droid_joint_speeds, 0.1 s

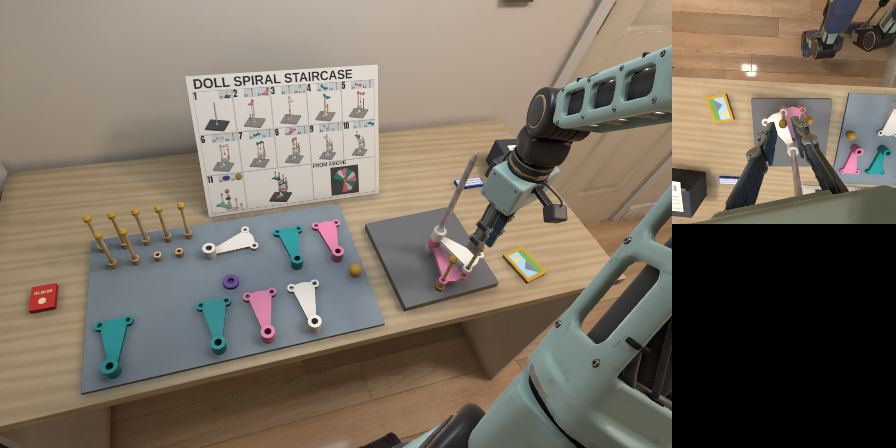R joints 77 35 32 107 -25 46 -37, 326 -370 168, 0 0 -100, -11 99 0, 28. Torso joints 366. Base. Camera 62 152 770, 52 -37 -77, -47 -88 10

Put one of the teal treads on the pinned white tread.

[0.10, -0.38, 0.26, 0.11, 0.20, 0.26, -0.35, 0.80, -0.001, 0.000, 0.000, 0.00]
